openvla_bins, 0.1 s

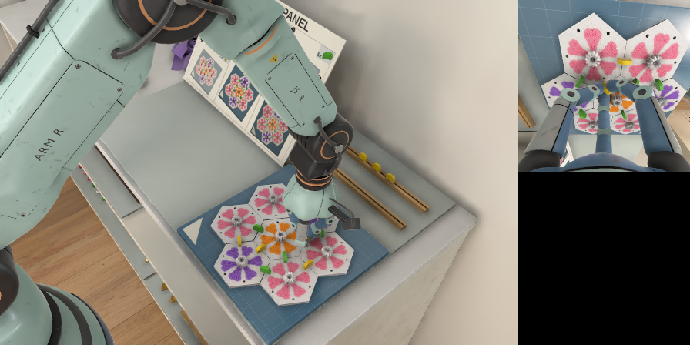R 86 114 877, -1 70 71, -98 13 -15, 3, tips 0 -6 146, 12 7 146, -6 4 146. Base. Camera 776, -1 -68 -73

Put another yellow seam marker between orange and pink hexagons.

128 128 128 128 128 128 0 128 128 128 128 128 128 128 128 128 128 128 128
